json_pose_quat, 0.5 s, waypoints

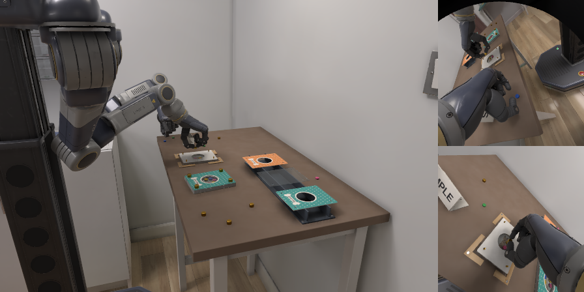R 358 150 38, 1 0 -100, 99 17 0, 0, tips 17 35 106, 19 56 108, 7 44 68, -10 41 61, -21 40 55. L 272 374 23, 0 -1 -100, -14 99 -1, 9, tips 18 -30 106, 18 -64 108, 6 -44 74, -10 -41 66, -22 -39 59. Base. Camera 166 -839 416, 25 90 -34, 96 -27 -1
{"right": {"position": [0.358, 0.150, 0.038], "rotation": [0.003, 0.645, 0.764, 0.000], "gripper": 0.000, "thumb": [0.017, 0.035, 0.106], "index": [0.019, 0.056, 0.108], "middle": [0.007, 0.044, 0.068], "ring": [-0.010, 0.041, 0.061], "little": [-0.021, 0.040, 0.055]}, "left": {"position": [0.272, 0.374, 0.023], "rotation": [0.002, -0.072, 0.997, -0.003], "gripper": 0.009, "thumb": [0.018, -0.030, 0.106], "index": [0.018, -0.064, 0.108], "middle": [0.006, -0.044, 0.074], "ring": [-0.010, -0.041, 0.066], "little": [-0.022, -0.039, 0.059]}, "base": [0.000, 0.000, 0.000]}

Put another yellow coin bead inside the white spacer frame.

{"right": {"position": [0.356, 0.158, 0.007], "rotation": [0.002, 0.644, 0.765, 0.002], "thumb": [0.018, 0.034, 0.106], "middle": [0.006, 0.044, 0.069]}, "left": {"little": [-0.021, -0.039, 0.059]}}
